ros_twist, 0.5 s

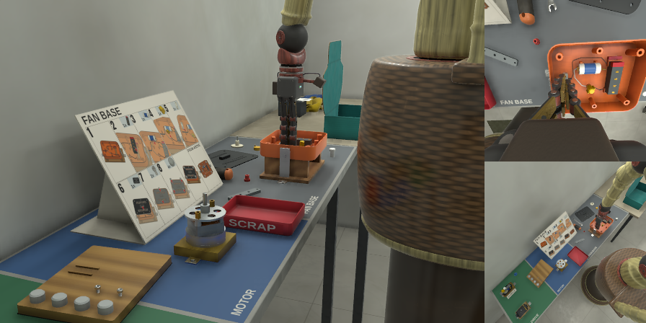R 467 -204 104, 0 0 -100, 17 -99 0, 0. Base. Camera -88 995 414, 49 -83 -27, -86 -51 0

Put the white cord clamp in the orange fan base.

twist: {linear: {x: -0.002, y: 0.002, z: -0.030}, angular: {x: 0.00, y: 0.00, z: 0.00}}
gripper: {position: 0.000}
cmd_vel: {linear: {x: 0.000, y: 0.000}, angular: {z: 0.000}}
